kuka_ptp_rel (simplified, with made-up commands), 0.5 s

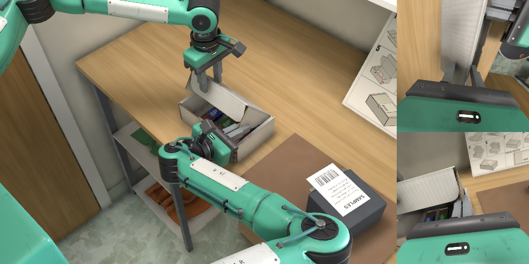R joints 78 23 -103 111 -3 -95 107, 656 -54 94, 97 -12 -21, -14 -99 -6, 2. L joints 108 18 -112 76 111 -79 -42, 682 74 149, 1 -1 -100, -100 8 -1, 37. Torso joints 547. Base. Camera 122 -513 909, 42 50 -76, 69 -72 -9

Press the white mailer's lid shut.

R: PTP_REL {A1 0.25, A2 -0.06, A3 -0.40, A4 3.49, A5 0.17, A6 -3.07, A7 0.28}
R: GRIP(16.0)
L: PTP_REL {A1 0.01, A2 0.03, A3 -0.01, A4 0.08, A5 -0.02, A6 0.03, A7 0.04}
L: GRIP(36.0)
